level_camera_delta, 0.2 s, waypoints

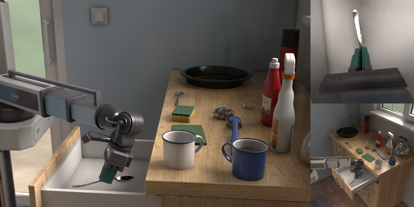R -147 575 1060, -39 92 -9, -19 1 98, 6. Base. Camera 1382, 0 31 95, 100 0 0

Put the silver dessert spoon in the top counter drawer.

R516505472500525491495
